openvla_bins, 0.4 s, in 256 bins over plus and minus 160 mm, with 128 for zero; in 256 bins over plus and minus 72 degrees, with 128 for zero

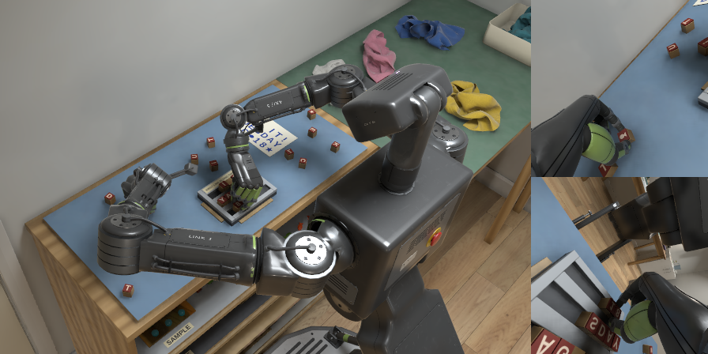R -68 67 1512, -36 83 43, 71 54 -45, 8, tips 15 31 124, 15 62 125, 7 45 62, -10 43 56, -22 42 51. L -301 70 1500, -6 68 73, 51 65 -56, 6, tips 15 -30 124, 16 -60 125, 7 -44 68, -9 -40 61, -21 -40 55. Base. Camera 1203, 6 -68 -73

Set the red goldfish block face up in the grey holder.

128 122 123 128 128 128 37 128 123 128 128 133 128 128 128 129 128 127 129 128 128 128 149 107 110 128 127 126 0 128 128 128 128 128 128 128 128 126 128 128 126 128 128 126 128 128 128
